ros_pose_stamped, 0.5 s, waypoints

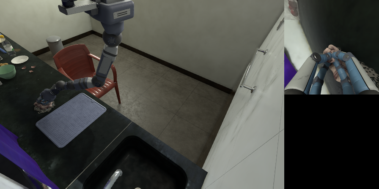R 431 -397 22, 58 -53 -62, 16 82 -55, 3, tips 0 -8 146, 10 1 146, 0 12 146, -11 2 147. Base. Camera 506 671 922, -54 -45 -71, -68 73 5
pose: {position: {x: 0.4306, y: -0.3968, z: 0.0221}, orientation: {x: -0.015, y: 0.900, z: -0.302, w: 0.315}}
gripper: {position: 0.0035}
thumb: {thumb_x: 0.0000, thumb_y: -0.0078, thumb_z: 0.1465}
index: {index_x: 0.0099, index_y: 0.0007, index_z: 0.1460}
middle: {middle_x: 0.0000, middle_y: 0.0116, middle_z: 0.1456}
ring: {ring_x: -0.0111, ring_y: 0.0019, ring_z: 0.1472}
base: {forward: 0.0000, left: 0.0000, turn_left: 0.000}

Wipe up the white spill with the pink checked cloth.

pose: {position: {x: 0.3811, y: -0.3730, z: 0.0178}, orientation: {x: -0.004, y: 0.901, z: -0.306, w: 0.307}}
gripper: {position: 0.0000}
thumb: {thumb_x: 0.0000, thumb_y: 0.0210, thumb_z: 0.1245}
index: {index_x: -0.0278, index_y: -0.0003, index_z: 0.1131}
middle: {middle_x: 0.0002, middle_y: -0.0263, middle_z: 0.1146}
ring: {ring_x: 0.0308, ring_y: -0.0001, ring_z: 0.1113}
base: {forward: -0.0001, left: -0.0002, turn_left: 0.000}
